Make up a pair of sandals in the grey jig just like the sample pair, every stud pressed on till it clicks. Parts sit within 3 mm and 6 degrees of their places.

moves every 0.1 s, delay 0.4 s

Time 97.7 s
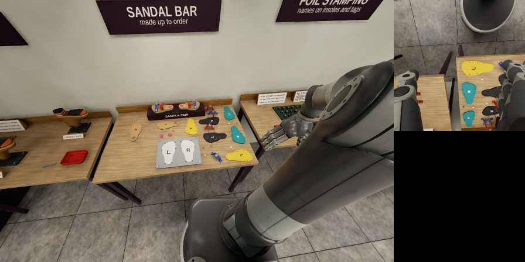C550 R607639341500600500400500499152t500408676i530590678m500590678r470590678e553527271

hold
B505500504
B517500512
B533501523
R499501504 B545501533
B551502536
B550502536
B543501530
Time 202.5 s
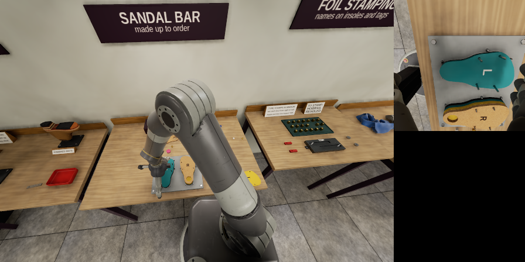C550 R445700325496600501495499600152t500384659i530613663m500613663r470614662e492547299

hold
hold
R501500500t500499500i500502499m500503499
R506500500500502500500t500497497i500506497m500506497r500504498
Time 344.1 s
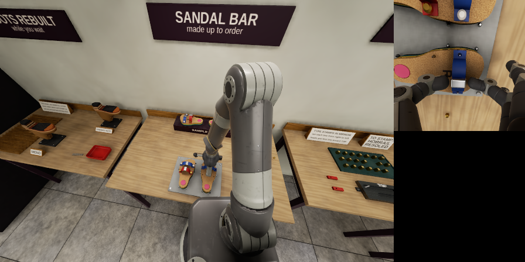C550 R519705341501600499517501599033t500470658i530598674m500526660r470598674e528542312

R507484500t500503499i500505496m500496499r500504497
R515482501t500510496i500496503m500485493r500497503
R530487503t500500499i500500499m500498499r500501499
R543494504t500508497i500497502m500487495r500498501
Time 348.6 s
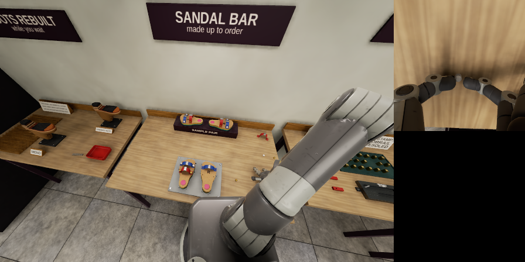C550 R600720311500600500518500598011t500482658i530624657m500516660r470624657e589553300

Rt500501498i500497502m500496497r500497503
Ri500494505r500495505
Ri500493506m500496498r500493506
Rt500503499i500496503m500496499r500492506
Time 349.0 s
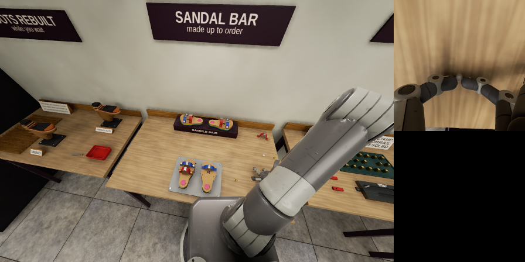C550 R600719311500600500518500598005t500485658i530624657m500513660r470624657e589553300

Rr500492506
Ri500499500r500492506
Ri500501499r500492505
R500500499500501500500
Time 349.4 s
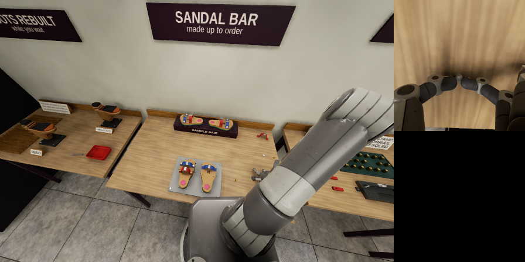C550 R600720311500600500518500598005t500484658i530616664m500513659r470620661e589553300

Rm500496498r500495503
R500498500
R500493500
R498484501
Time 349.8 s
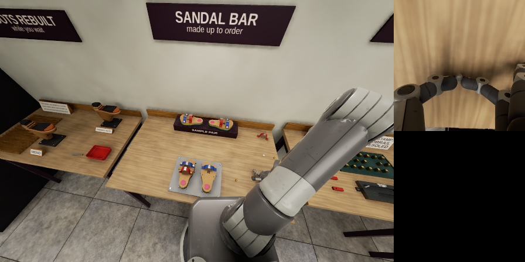C550 R600719311500600500518500598005t500484658i530611668m500513660r470611668e589553300

R495474504
R488468511
R479466521
R470470528
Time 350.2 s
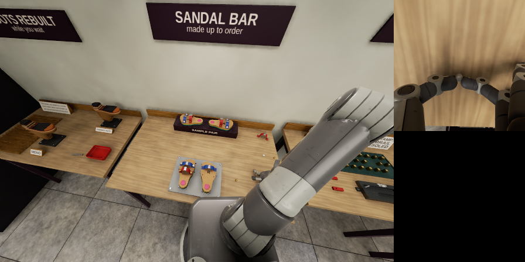C550 R600718311500600500518500598005t500484658i530610669m500513660r470607670e589551299

R463476529
R459482528
R456486527500499501500e474492502
R454490525
